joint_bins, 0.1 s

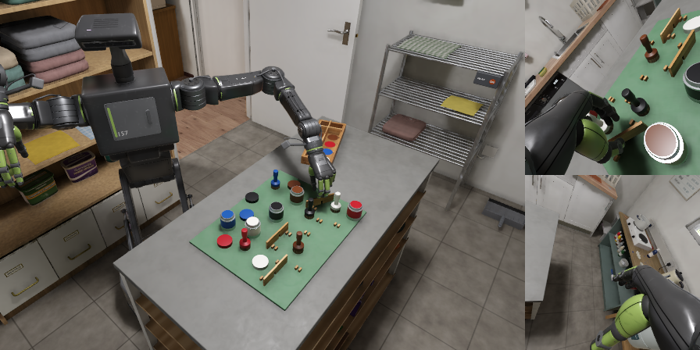R joints 125 64 -80 113 -87 98 -130, 412 -270 381, 0 0 -100, 100 0 0, 96, tips 15 -12 123, 21 106 124, 4 106 125, -13 107 122, -28 104 102. L joints 84 97 -98 94 88 -35 2, 429 562 73, 8 1 -100, -99 -6 -8, 28, tips 15 -25 124, 24 -68 125, 7 -69 125, -10 -40 66, -22 -39 60. Torso joints 420. Base. Camera 1272 53 908, -74 26 -62, 34 94 0

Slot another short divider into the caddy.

128 128 128 128 128 128 128 255 128 128 128 128 128 128 128 128 128 128 128 128 128 128 128 127 127 127 127 132 129 124 75 128 128 128 128 128 128 128 128 128 128 128 128 128 128 128 128 128 128 128
